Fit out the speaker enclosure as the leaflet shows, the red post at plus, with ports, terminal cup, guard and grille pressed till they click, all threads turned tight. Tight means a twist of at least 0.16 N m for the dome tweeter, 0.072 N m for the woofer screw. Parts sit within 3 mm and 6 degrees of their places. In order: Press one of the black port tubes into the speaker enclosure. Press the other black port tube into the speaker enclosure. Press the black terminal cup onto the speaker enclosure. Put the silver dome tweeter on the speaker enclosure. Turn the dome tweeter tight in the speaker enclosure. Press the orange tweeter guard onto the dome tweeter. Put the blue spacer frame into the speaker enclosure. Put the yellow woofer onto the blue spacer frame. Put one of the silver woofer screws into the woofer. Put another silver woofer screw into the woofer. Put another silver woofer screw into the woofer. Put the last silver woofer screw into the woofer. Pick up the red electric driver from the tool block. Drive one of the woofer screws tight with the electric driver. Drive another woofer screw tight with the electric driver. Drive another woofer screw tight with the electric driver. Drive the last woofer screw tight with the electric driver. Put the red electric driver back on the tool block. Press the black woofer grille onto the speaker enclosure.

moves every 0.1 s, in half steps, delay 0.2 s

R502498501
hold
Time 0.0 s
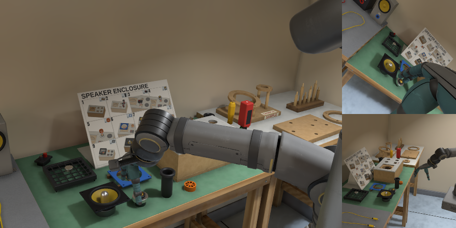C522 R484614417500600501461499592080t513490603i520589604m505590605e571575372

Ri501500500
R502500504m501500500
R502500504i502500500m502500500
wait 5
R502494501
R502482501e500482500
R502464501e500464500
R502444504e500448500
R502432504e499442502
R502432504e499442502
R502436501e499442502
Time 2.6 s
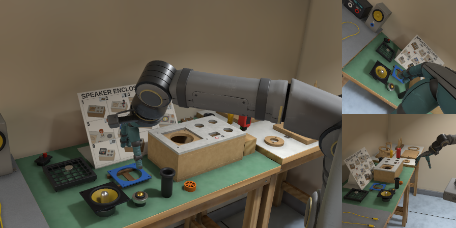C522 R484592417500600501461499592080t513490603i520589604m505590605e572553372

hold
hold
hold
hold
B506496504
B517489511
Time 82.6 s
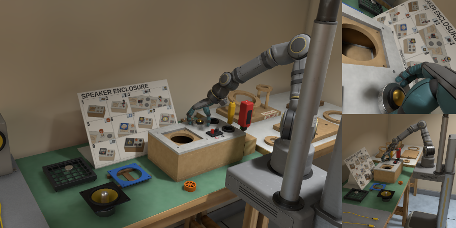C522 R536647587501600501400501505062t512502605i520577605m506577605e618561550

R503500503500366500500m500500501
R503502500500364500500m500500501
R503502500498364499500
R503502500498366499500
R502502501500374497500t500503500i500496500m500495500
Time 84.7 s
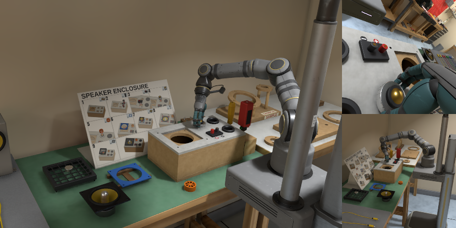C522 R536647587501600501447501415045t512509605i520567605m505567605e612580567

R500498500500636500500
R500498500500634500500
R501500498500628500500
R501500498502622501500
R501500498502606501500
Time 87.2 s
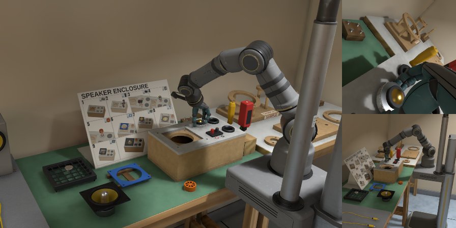C522 R537647587500600501584500555045t512509604i520567605m505566605e565565524

R496498499498604499500t500499500i500500499m499500500
R497498500498574499500t500498500i500501500m499500500
Rt500497500i500501500m500501499
Rt500497500i499501500m500501499
Rt501495500i499504500m500504500
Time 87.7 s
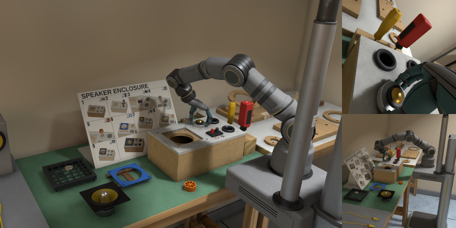C522 R536647587501600501599500484049t512508604i520570605m504569606e559576533

Rt501495500i500507500m501508500
Ri500507500
Ri500503500m501503500
R502500501500490500500
R502500501499466502500
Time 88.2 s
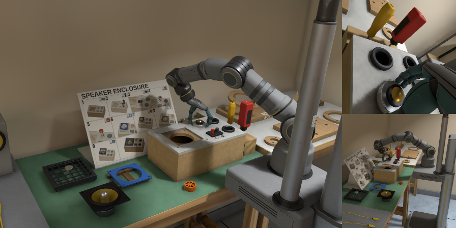C522 R536647587501600500598499480062t512502605i520577605m505577605e559576534

R502500501499436502500
R503500500500406500500
R503498500500386500500
R501498498500372500500
R500498500500366500500
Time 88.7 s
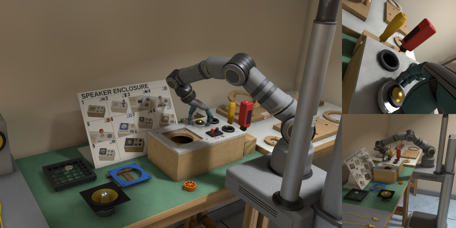C522 R536647587500600500599500516062t512502605i519577605m506577605e561569527

R500500500500364500500
R500500500500364500500
R500500500500366500500
R500500500500368500500
R500500500500374500500
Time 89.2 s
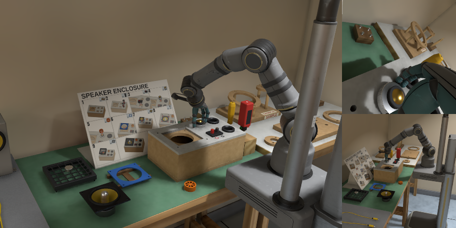C522 R536647587500600500536499593062t512502605i519577605m506577605e577555518

R500500500500386500500
R500500500499402502500
R500500500499418502500
R502500501499430502500
R502500501500442500500
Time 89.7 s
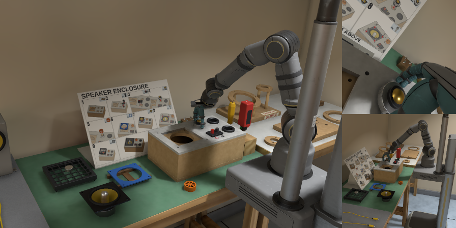C522 R536647587501600500465500594062t512502605i519577605m506577605e590550520

R503500503500448500500
R502500501500452500500
R500498503500452500500
R499498502499446502500e556510557
R499498502499440502500
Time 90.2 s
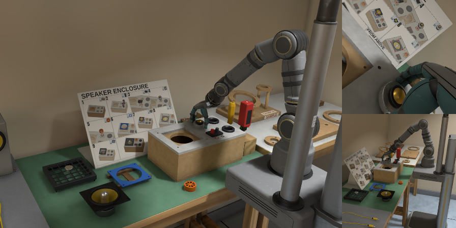C522 R536647587501600500431500573062t512502605i519577605m505576605e599550528

R499498502499430502500
R497496503499416502500
R499496504499400502500
R500496503500386503500
R502496504500376503500
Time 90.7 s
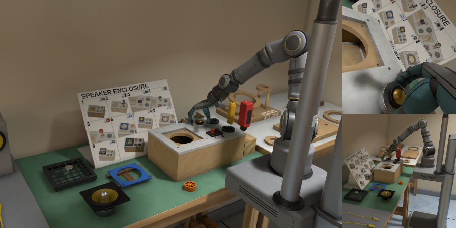C522 R536647587501600500406501534062t513502605i519577605m505577605e612556543

R503498503500370503500
R503500503500366500500
R502502501500364500500
R502502501498364499500
R503502500498366499500
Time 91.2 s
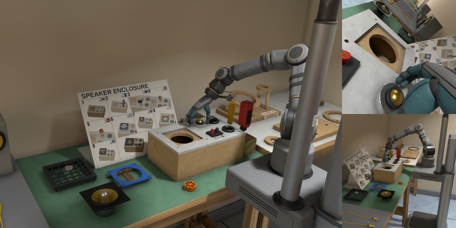C522 R536647587500600501420500440062t512502605i519577605m506577605e616574563

R503502500498370499500t500503500i501497500m500497500
R501500498500384497500t500505500i501495500m500495500
R501500498500402497500t500505500i500495500m500495500
R501498498500436497500t500505500i500495500m500495500
Rt500504500i500495500m500495500
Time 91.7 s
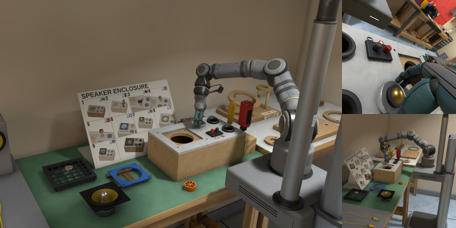C522 R536647587500600500488500401056t513505605i520573605m506573605e598588569

Rt500504500i500495500m500495500
Rt500504500i500495500m500495500
Rt500501500i500499500m500499500
Rt500508500i500497500m500497499
R502498501502518501500t501516498i499494499m500494498
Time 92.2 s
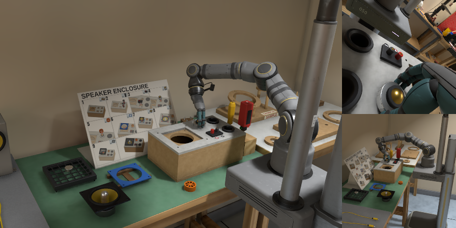C522 R536647587501600500509500400047t513508605i520568605m505568606e594589569

R500498500502542501500t501519497i499491499m500492498
R500498500502574501500m500492498e565478501
R500498500500602500500t501518497i499490499m500490498
R500498500499620502500
R500498500499630502500
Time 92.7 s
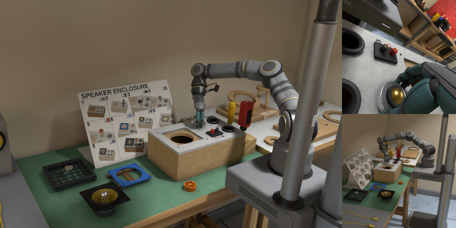C522 R536647587501600501467501405044t513510604i520567605m506567605e602586569

R500498500499634502500
R500498500500636500500
R500498500500636500500
R500498500500636500500t503520497
R500498500502630501500
